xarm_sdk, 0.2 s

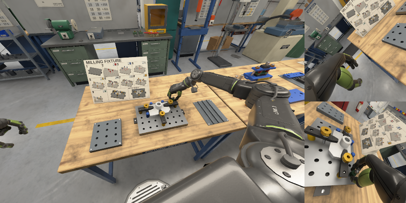R 516 -371 57, 0 1 -100, 57 82 1, 11, tips 14 34 124, 25 61 126, 6 59 125, -10 43 56, -22 42 51. L 486 406 163, -1 0 -100, -91 42 1, 39, tips 15 -20 124, 24 -74 125, 6 -74 125, -10 -40 66, -21 -39 59. Base. Head -23 46. Camera 97 -31 575, 64 -27 -72, -39 -92 0
right.set_servo_cartesian([515.8, -371.3, 56.5, 179.4, -0.5, 144.9])
right.set_gripper_position(94)
right.move_thumb(14.2, 34.3, 124.4)
right.move_index(25.1, 60.9, 125.9)
right.move_middle(6.1, 59.0, 124.9)
right.move_ring(-9.9, 43.3, 55.9)
right.move_little(-21.9, 41.7, 51.1)
left.set_servo_cartesian([486.3, 405.9, 163.5, 179.5, -0.3, -114.7])
left.set_gripper_position(349)
left.move_thumb(15.5, -19.7, 124.1)
left.move_index(23.7, -74.1, 124.9)
left.move_middle(6.4, -74.0, 125.0)
left.move_ring(-9.6, -40.3, 66.1)
left.move_little(-21.4, -39.1, 59.2)
base.move(0.0, 0.0, 0.0)
head.move(-23.0, 46.1)

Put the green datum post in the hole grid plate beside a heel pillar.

right.set_servo_cartesian([515.7, -371.4, 53.8, 179.4, -0.5, 144.9])
right.set_gripper_position(0)
right.move_thumb(17.7, 54.1, 117.5)
right.move_index(22.0, 47.5, 121.1)
right.move_middle(5.6, 51.5, 121.8)
right.move_ring(-10.2, 42.8, 55.4)
right.move_little(-21.2, 40.8, 51.2)
left.set_servo_cartesian([486.2, 405.9, 163.5, 179.5, -0.4, -114.7])
left.move_thumb(15.3, -19.8, 124.1)
left.move_middle(5.7, -74.5, 124.8)
left.move_little(-21.0, -39.0, 58.8)
base.move(0.0, -0.1, 0.0)
